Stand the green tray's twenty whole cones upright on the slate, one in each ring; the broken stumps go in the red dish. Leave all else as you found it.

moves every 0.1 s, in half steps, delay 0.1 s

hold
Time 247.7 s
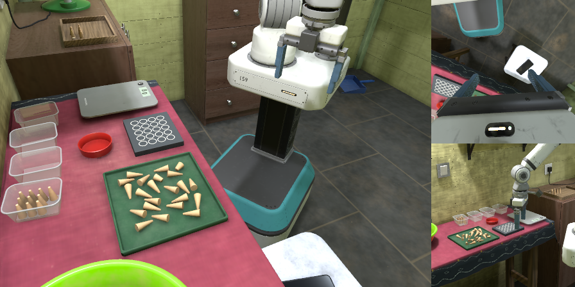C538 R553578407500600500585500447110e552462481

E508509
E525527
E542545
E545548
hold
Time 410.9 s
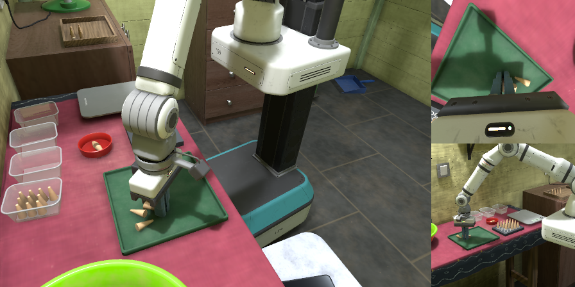C538 R479624351501600500464500407005e502496409

R512470492499500502500
R524478481
R528500476
R524522478
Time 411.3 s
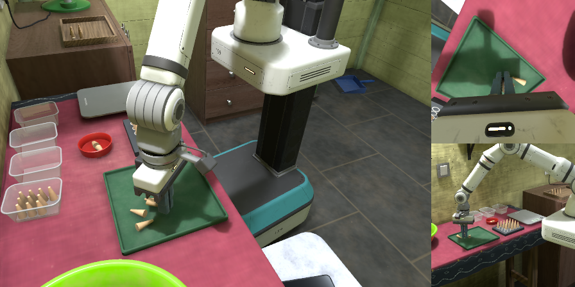C538 R482619349500600499464499407005e504493410

R513528488501500498500
R505520494
R500508500
R499506502500500500510
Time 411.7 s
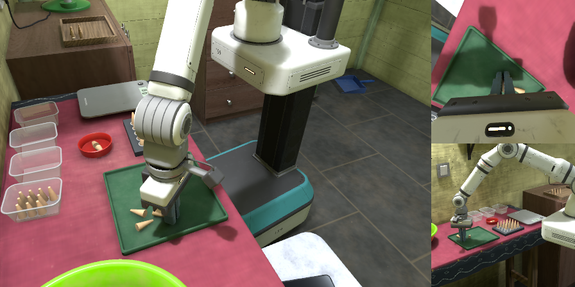C538 R484623347500600500464500407005e505497407

R500502500500500500508
hold
hold
R500498500
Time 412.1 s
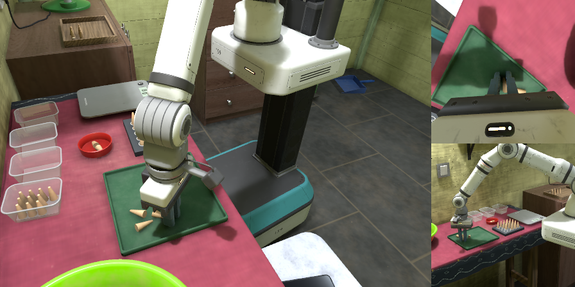C538 R484624347500600500464500407013e505497407

R500488500
R502476501502500501500
R499474502505498510500
R497478503513494522507
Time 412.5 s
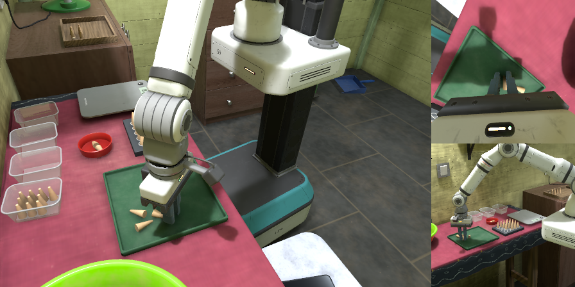C538 R484621347500600501464501407013e506496408

R490478505525492545500
R482474506534490568500
R472478508533488588500
R467486508525486594500
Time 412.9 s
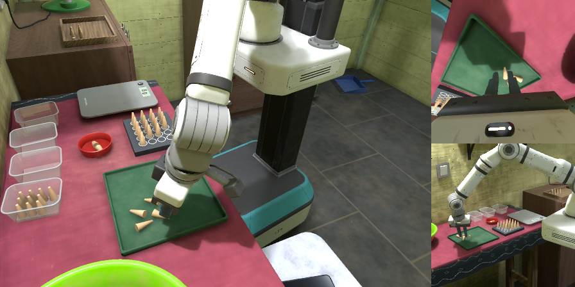C538 R482616348466592517469506405020e514497405

R475496505513486577500
R487504500506488552500
R496506499501492527500
hold
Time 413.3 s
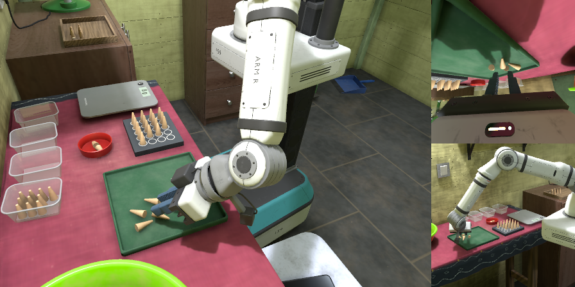C538 R478616349427565519475500403020e526506399

R499500502500500503500
hold
hold
R499508502500506500500
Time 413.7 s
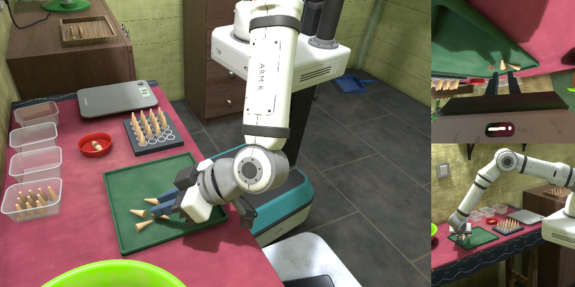C538 R477616349425564519476500403020e527508398

R497518503501510498500
R497526500503510500500
R498522499
R500516500
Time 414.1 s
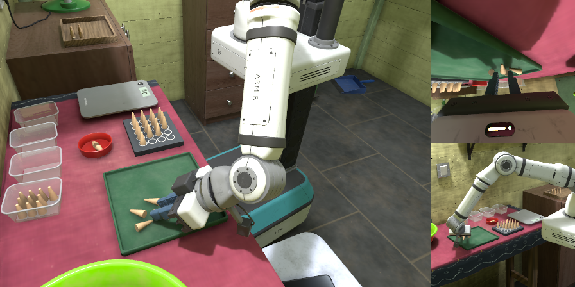C538 R477620349426563523470501404020e526512397

R502510501
hold
R500502500500500500490
hold
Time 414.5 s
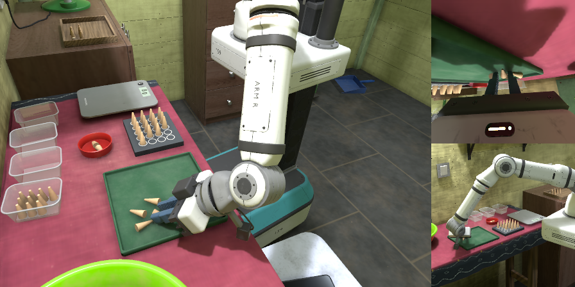C538 R477622349426563523470501404020e526514396

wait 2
R502500501500500500497
hold
R500498500
R500488500
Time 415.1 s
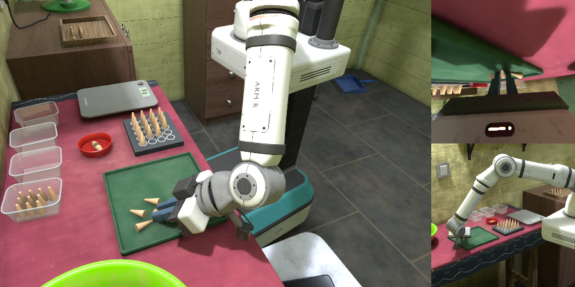C538 R477622349426563524470501405011e526514396

R499476502500498500500
R500474506507492498500
R501480511518482494500
R499486528539464488500
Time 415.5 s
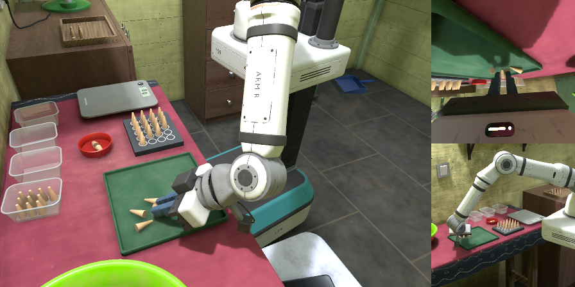C538 R477618350426563523474504404011e526511397

R498486543558450484500
R497486556569442480500
R497490556572442480500
R498492558572442480500
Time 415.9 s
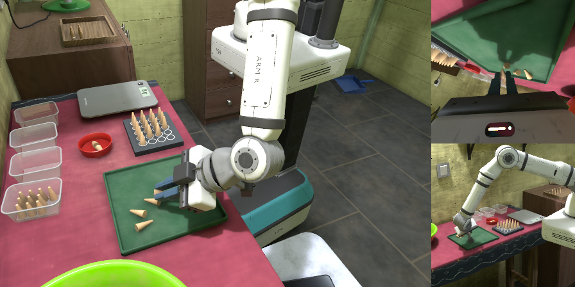C538 R477616358425563522510543410011e526504399

R498494558572442480500
R498494558571442479500
R498494558571442479500
R498496558569444477500
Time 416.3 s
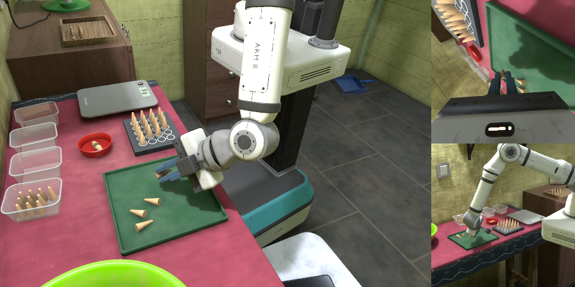C538 R476614370425562522547574452011e526498402

R496496560571444479500
R496496560570444476500
R498498558570444476500
R496498557568444476500
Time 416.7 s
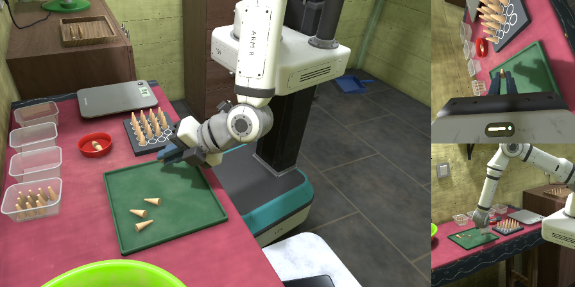C538 R475614382426563523566574513011e524492405

R496500557568444476500
R495500559569444475500
R495502559569444475500
R495504556566446475500
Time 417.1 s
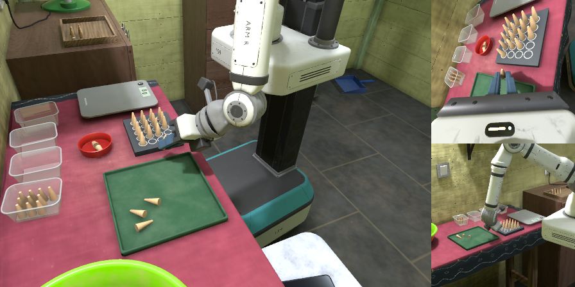C538 R475614393427564524560543568011e522488408

R494506547560448475500
R494506535547460479500
R495506522530474486500
R498504509515488495500
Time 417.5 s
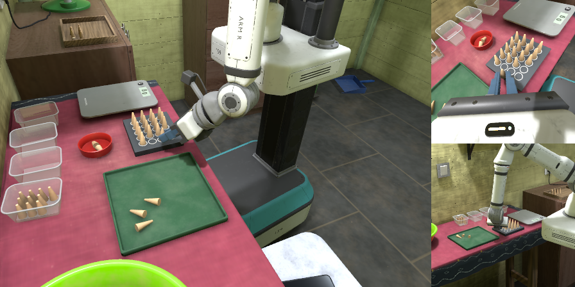C538 R473615402429566525537505593011e520486410

hold
hold
hold
R485504505
R471510509
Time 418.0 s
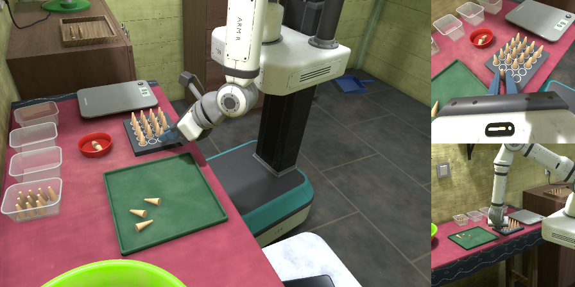C538 R473615402429566525534500594011e519486410

R464514511
R471512509
R482510506
R489510504
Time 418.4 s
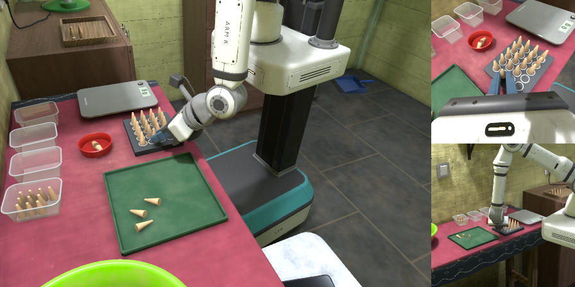C538 R467618404429566526534500594011e514488410

hold
R499502502500500500508
R500500500
hold
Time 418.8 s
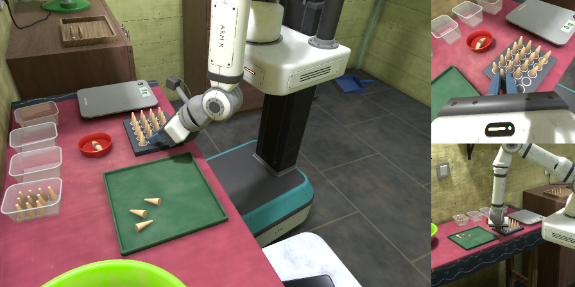C538 R466619405429566526534500594011e513490409

hold
R503498500
R510490498
R515482495
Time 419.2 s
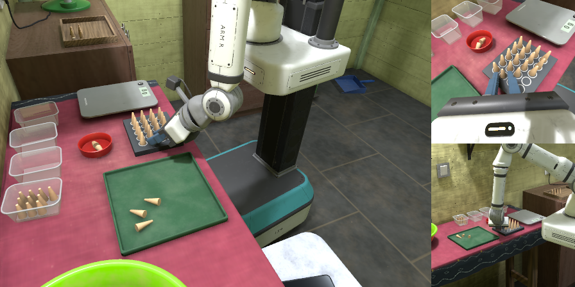C538 R466619405429566526534500594019e513490409

R516482487501502498500
R512486476503504497500
R506488456508514488500
R505490436512526473500
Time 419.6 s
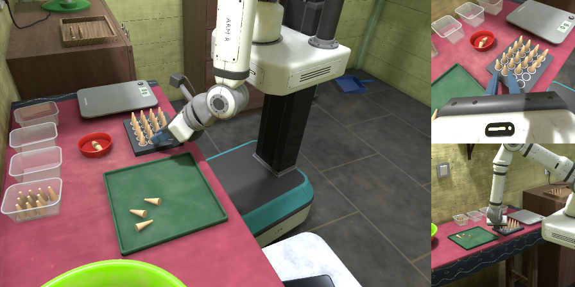C538 R469616401431566528536499593019e515487410

R503492419510534454500
R503496413502536436500
R501498412491532421500
R500498413480526412500
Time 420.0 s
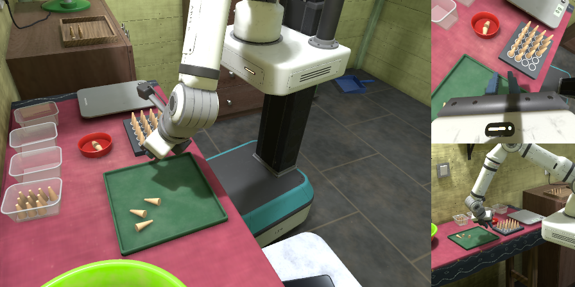C538 R470614385465583544552479583019e509489410

R499500412467518412500
R499500412456510416500
R497502411444504424500
R496504412436502430500
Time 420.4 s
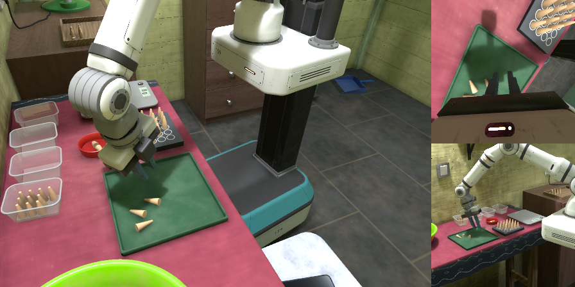C538 R469614367522595524544469584019e493495414

R495508420433502437500
R496510428433502446500
R497512451446502462500
R501512472464502477500
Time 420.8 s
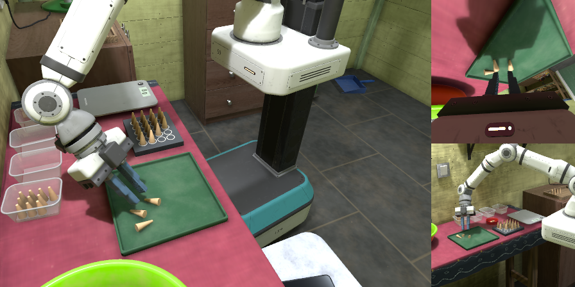C538 R468615352559579484536492593019e478506417

R502508488482502490500
hold
hold
hold
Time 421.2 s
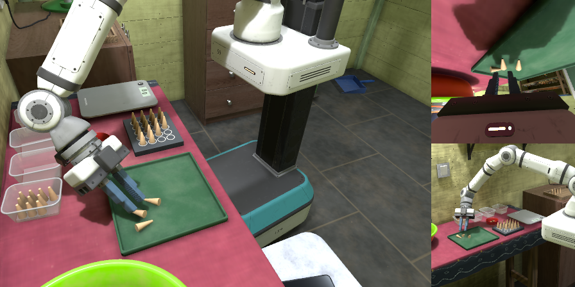C538 R468616349563573474537501593019e475511418

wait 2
R503510503501500498500
R503520503
R504526501503500500500
R501522498
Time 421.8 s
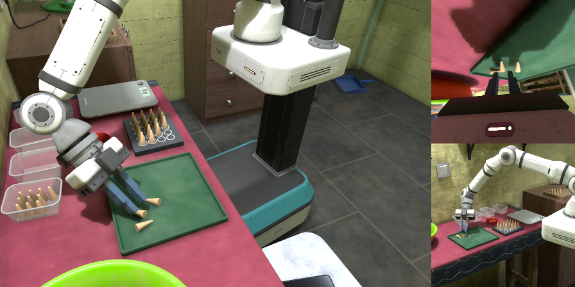C538 R468618349564573475537500593019e474513418

R500516500
R499510502
R500504500
R500502500500500500490
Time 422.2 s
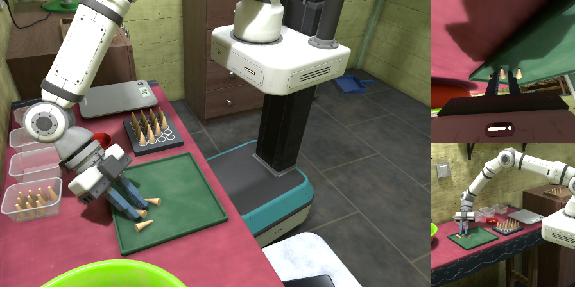C538 R469622349564573476537499593019e474516417

hold
hold
hold
hold
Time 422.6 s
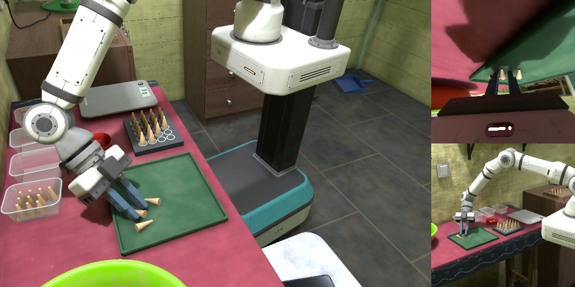C538 R468622349564573476537499593019e474516417

hold
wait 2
R500498500500500500497
R500486500
R502474501
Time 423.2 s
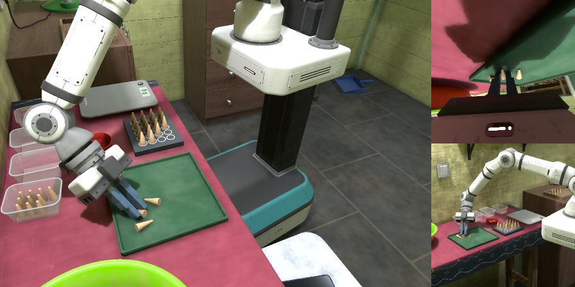C538 R468622349564573476537499593011e474516417

R503470505507500504500
R505476515518500510500
R512476539536500520500
R518474565553500527500
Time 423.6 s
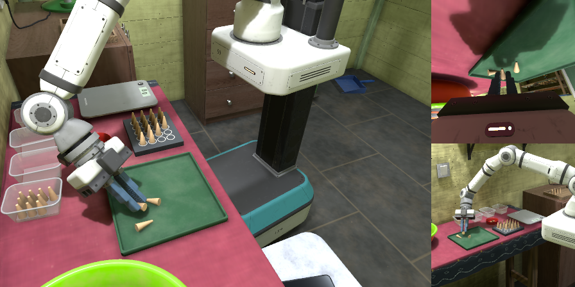C538 R469617351562576479537495593011e476511417

R522476582563500538500
R523484588565502544500
R524488589562500553500
R523490590557498559500
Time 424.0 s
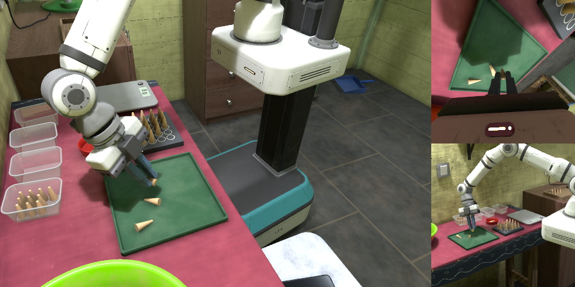C538 R473613365542590511542470585011e486498416

R523494590552494565500
R520496591545492570500
R520498591537484576500
R519498592529476577500
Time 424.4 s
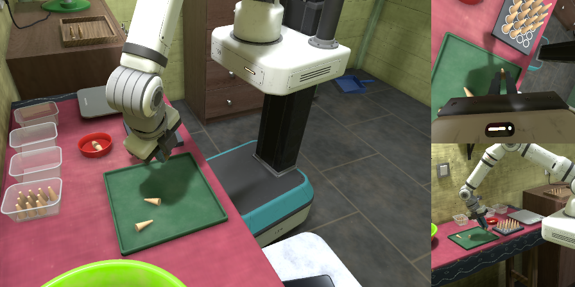C538 R477612385495588547558464573011e505488413

R519502592519468577500
R517504591510462572500
R514508585499456562500
R509510576493454552500
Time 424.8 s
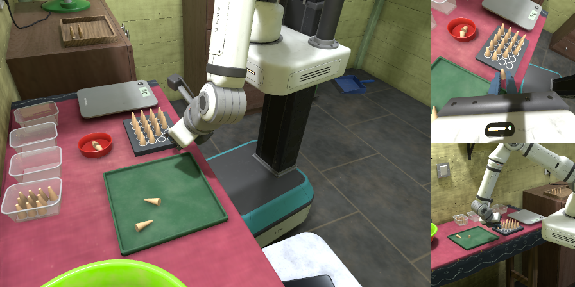C538 R480612401449570550556482581011e518487410

R501512554490464533500
R498514530491478516500
R495510512493490505500
hold
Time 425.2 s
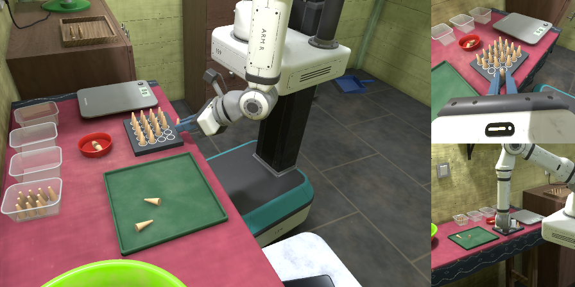C538 R482615412423556531536499593011e528490406

hold
hold
R486504504502500501500
R472508508
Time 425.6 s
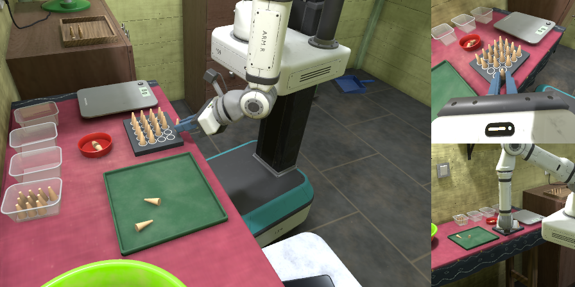C538 R481615413422556529535501594011e528490406

R467512511502500501500
R471512509502500501500
R481512507
R489510504
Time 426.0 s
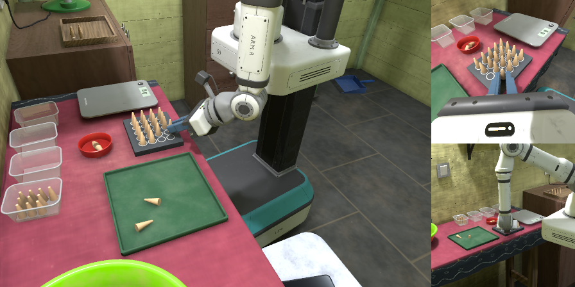C538 R476617415422555529535500594011e523492405

hold
R500502500500500500508
hold
hold
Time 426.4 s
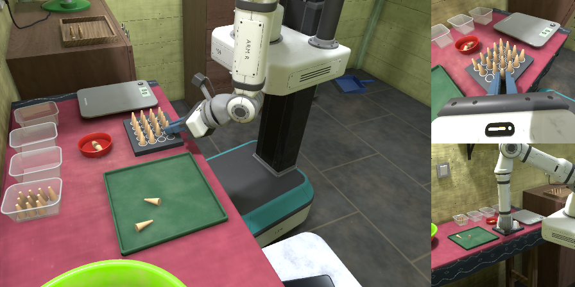C538 R474619415421554529535500594011e521494405

hold
R503498500
R510490498
R515484495
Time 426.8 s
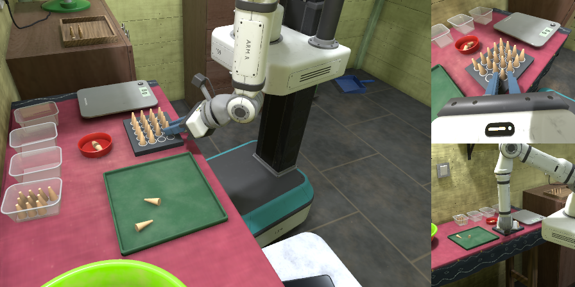C538 R474619415421554529535500594019e522494405

R515482489495498496500
R510486479489496491500
R505490460474496475500
R504490440457496458500
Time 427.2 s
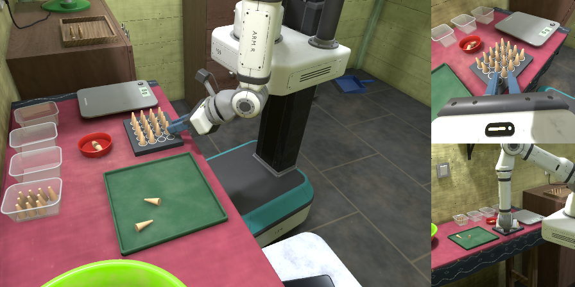C538 R477616413423558527534502594019e524489407

R500490426447496445500
R500494423444498436500
R499496421445504432500
R496496421447510429500
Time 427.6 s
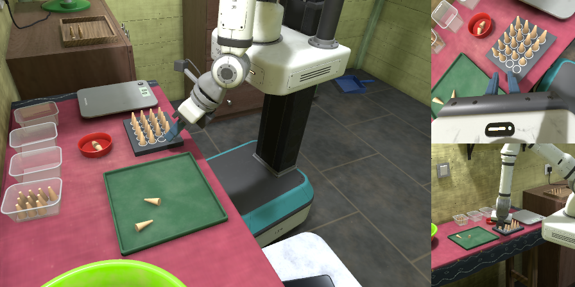C538 R477614399447585501535520591019e515474420

R495496420452518427500
R495500420456524426500
R495500417461516422500
R493500415465502423500
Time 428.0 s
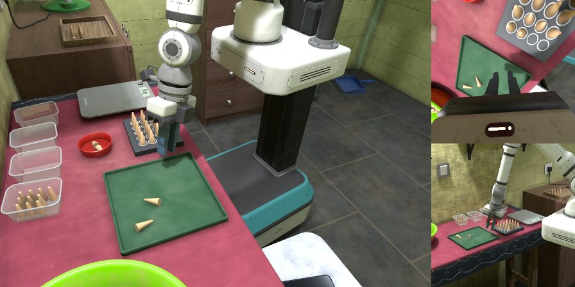C538 R477614384491596474557526578019e499471430

R492502417471482426500
R492504420477464431500
R493508425485448437500
R493510434490442447500
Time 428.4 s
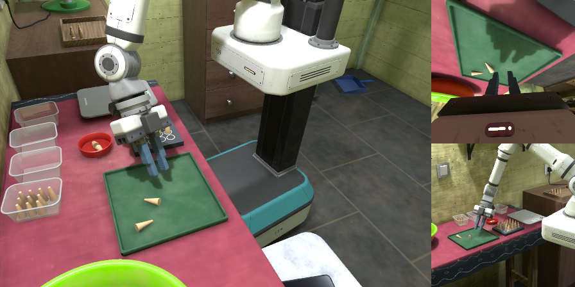C538 R476614367541581458560511579019e482486428

R495514454497450463500
R498512475500464479500
R501506490
R501502496500494497500
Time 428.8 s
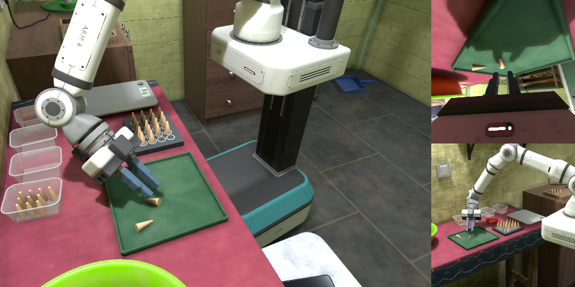C538 R474616358572565476531500595019e473509420

hold
hold
hold
R502512501
